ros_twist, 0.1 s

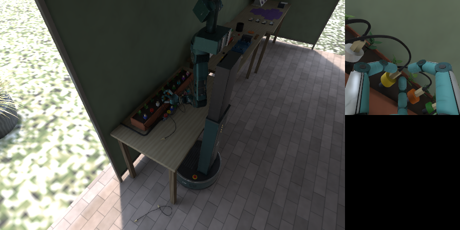R 409 -24 964, 100 -1 2, -1 -96 27, 27, tips 0 -22 137, 19 11 136, -19 11 137. Base. Camera -397 1081 2154, 37 -57 -73, -85 -53 -1

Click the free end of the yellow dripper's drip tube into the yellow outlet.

twist: {linear: {x: -0.066, y: 0.000, z: 0.036}, angular: {x: 0.00, y: 0.00, z: 0.00}}
gripper: {position: 0.034}
thumb: {thumb_x: 0.000, thumb_y: -0.016, thumb_z: 0.000}
index: {index_x: 0.011, index_y: 0.011, index_z: 0.000}
middle: {middle_x: -0.011, middle_y: 0.005, middle_z: 0.000}
cmd_vel: {linear: {x: 0.000, y: 0.000}, angular: {z: 0.00}}
